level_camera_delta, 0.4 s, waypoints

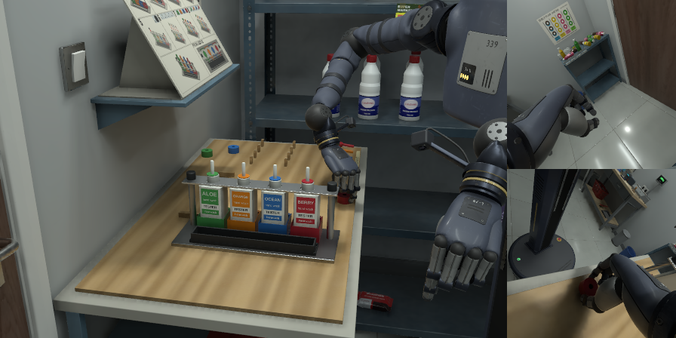R 240 583 1339, 0 100 0, 54 0 -84, 20, tips 15 21 124, 15 68 126, 7 44 72, -10 40 64, -22 39 58. L 234 408 624, -25 97 -3, 43 14 89, 0, tips 15 -37 124, 17 -57 126, 6 -44 74, -10 -40 66, -21 -39 60. Base. Camera 610, 0 35 94, 100 1 0

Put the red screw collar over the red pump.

R491476485500497500485t501516497i502485496m500500496r500500496l501501497 L500500500500500500501t500500500i500500500m500500500l501500500
